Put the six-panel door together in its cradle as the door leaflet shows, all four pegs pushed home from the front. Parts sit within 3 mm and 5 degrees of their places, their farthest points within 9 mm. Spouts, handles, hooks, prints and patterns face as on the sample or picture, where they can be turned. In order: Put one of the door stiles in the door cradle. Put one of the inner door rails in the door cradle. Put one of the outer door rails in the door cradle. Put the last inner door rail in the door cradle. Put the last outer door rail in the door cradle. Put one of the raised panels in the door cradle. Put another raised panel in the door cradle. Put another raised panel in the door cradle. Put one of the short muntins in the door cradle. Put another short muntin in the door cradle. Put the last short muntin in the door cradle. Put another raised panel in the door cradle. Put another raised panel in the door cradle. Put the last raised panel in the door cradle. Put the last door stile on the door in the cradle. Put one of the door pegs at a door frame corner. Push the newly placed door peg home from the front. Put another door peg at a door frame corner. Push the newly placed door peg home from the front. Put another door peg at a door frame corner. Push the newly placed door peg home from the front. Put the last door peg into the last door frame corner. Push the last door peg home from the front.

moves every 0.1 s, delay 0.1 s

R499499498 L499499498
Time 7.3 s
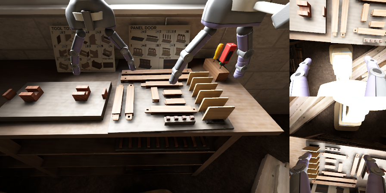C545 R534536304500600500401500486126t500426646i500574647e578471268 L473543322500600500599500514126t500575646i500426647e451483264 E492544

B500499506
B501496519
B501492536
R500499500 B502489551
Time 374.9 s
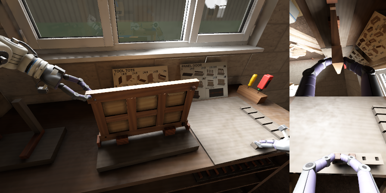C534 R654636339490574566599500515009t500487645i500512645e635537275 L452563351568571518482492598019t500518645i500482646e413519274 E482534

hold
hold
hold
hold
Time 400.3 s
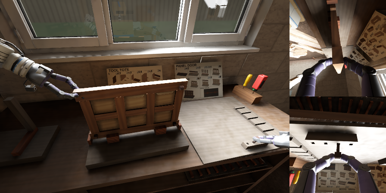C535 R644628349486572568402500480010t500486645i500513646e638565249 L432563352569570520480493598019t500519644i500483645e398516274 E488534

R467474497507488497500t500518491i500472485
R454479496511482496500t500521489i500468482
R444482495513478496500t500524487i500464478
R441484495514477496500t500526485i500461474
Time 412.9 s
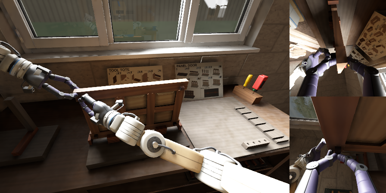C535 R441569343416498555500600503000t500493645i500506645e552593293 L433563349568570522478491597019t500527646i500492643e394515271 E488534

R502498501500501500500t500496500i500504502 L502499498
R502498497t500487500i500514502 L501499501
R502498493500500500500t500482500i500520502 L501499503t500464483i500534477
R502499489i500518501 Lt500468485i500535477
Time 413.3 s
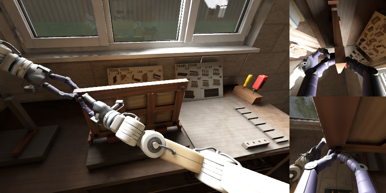C535 R441569342417498555500600503004t500488645i500509646e552593293 L433563350569570520479492597019t500524646i500488644e396515272 E488534

R503499486t500493500i500509500 Lt500470486i500535478
R505499479t500499501e501509491
R507498474e502511488
R505499477i500499500
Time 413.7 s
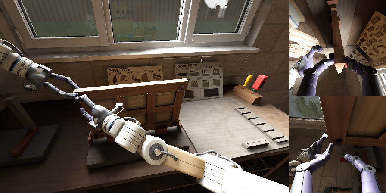C535 R442569336417498555500600503034t500474646i500525647e553596290 L433563351569570520479493598019t500523646i500487644e397516273 E488534

R504499483t500501500 Lt500471487
Li500534479
R502499497t500501500i500499500 Li500534478
Rt500501500i500499500
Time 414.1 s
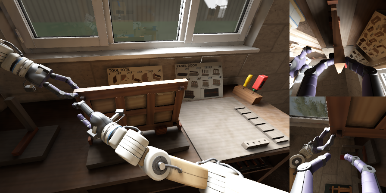C535 R444569329417498555500600503033t500475646i500524647e553598287 L433563351569570520479493598019t500523646i500487644e398516274 E488534

Rt500501500 Li500535477
R501499498t500494500i500506500 Lt500478491i500528484
R502498494t500488500i500512500 Lt500492498i500510496
R503498488e503499503 Lt500501500i500499500
R505498481e505498505 Lt500503500i500497500
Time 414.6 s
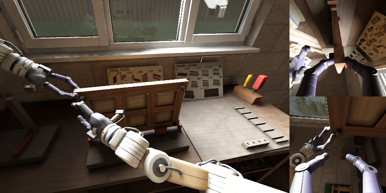C535 R444569328417498555500600503046t500468646i500531647e553599287 L433563351569570520479493598021t500523646i500486644e398516273 E488534

R506498477e504498503 L502500499t500505499i500496500
R506499479e502499502 Lt500512499i500483501
R504499486e501499502 Lt500510500i500481502
R502499492e500499502 L502498498t500504501i500487502
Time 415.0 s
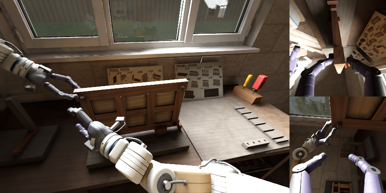C535 R446569319417498555500600503054t500464646i500535646e555598288 L433563351569570520479493598040t500533645i500476645e398516274 E488534

Re500499501 L501497498
L497494497
L492489495t500499500
L488482490
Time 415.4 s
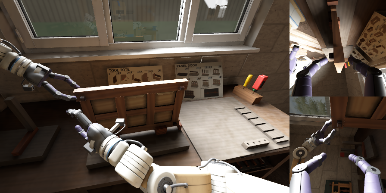C535 R446569318417498555500600503054t500464646i500535646e554598288 L432563351569570520479493598050t500534646i500467647e398515273 E488534

L486477485
L494478473
L504481462
L509482456
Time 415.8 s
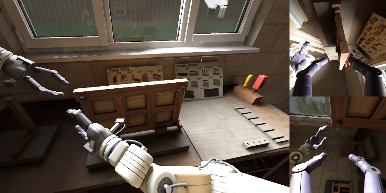C535 R446569318417498555500600503054t500464646i500535646e554598288 L427554342569570520479492597050t500534646i500467647e393510267 E488534

L510483457
L508487467
L506492480
L504496491
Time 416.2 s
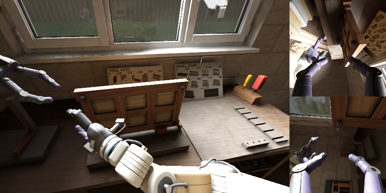C534 R446569318417498555500600503054t500464646i500535646e555598289 L430548327568570521479492597050t500534646i500467647e381506253 E488534

hold
hold
hold
hold
hold
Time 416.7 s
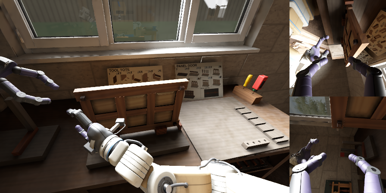C534 R446569318417498555500600503054t500464646i500535646e555598288 L430547326569570520479492598050t500534646i500467647e380506251 E488534

L503498499
R502498498 L504498499
L504499499
hold
hold
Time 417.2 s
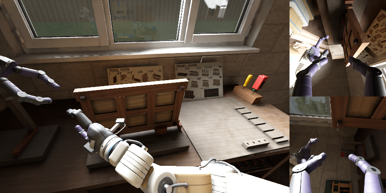C534 R446569318417498555500600503054t500464646i500535646e555598288 L431547326569570520479493598050t500534646i500467647e380506251 E488534

hold
hold
hold
hold
